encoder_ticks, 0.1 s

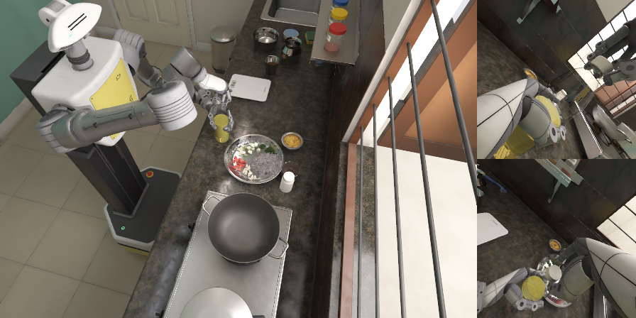R joints 113 19 -90 124 66 -81 123, 450 177 244, 0 0 -100, 98 18 0, 21, tips 16 32 133, 22 76 136, 5 62 133, -11 47 60. L joints -17 32 -20 137 35 -23 77, 460 149 121, 26 -96 -11, -96 -27 1, 41, tips 15 -26 132, 26 -98 138, 8 -69 136, -11 -81 131. Torso joints 742. Camera 731 -633 1094, -13 54 -83, 97 24 1
3338,2269,1021,3459,2801,1127,3453,21,16,32,133,22,76,136,5,62,133,-11,47,60,1857,2416,1820,3612,2445,1789,2922,41,15,-26,132,26,-98,138,8,-69,136,-11,-81,131,742

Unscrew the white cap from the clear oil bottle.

3339,2268,1022,3457,2801,1128,3453,29,15,26,133,23,82,136,5,72,134,-11,46,63,1859,2413,1814,3606,2444,1791,2917,26,9,-48,127,25,-92,138,6,-56,131,-11,-81,131,742
